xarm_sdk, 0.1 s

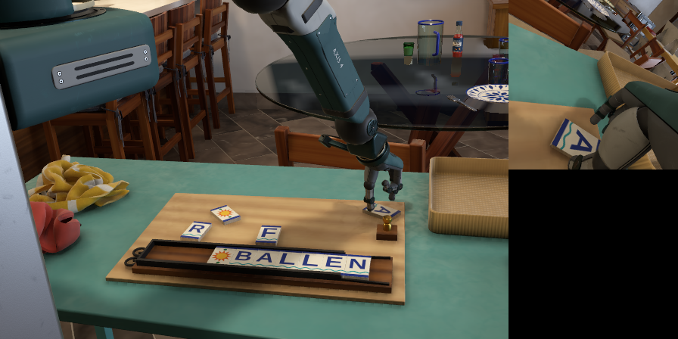R 724 -45 43, 1 8 -100, 98 -20 0, 34, tips 15 13 124, 15 80 125, 7 44 75. Base. Camera -256 -573 590, 68 62 -39, 65 -76 -7
arm.set_servo_cartesian([723.7, -44.5, 42.8, -179.9, -4.5, 78.5])
arm.set_gripper_position(297)
arm.move_thumb(15.2, 13.3, 124.0)
arm.move_index(14.9, 80.0, 125.3)
arm.move_middle(6.5, 43.7, 74.6)
base.move(0.0, 0.0, 0.0)

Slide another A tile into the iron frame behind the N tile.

arm.set_servo_cartesian([723.4, -44.4, 28.4, -179.8, -4.5, 78.6])
arm.set_gripper_position(303)
arm.move_thumb(15.2, 12.8, 124.1)
arm.move_index(14.9, 80.4, 125.3)
arm.move_middle(6.6, 43.7, 74.7)
base.move(0.1, 0.0, 0.0)
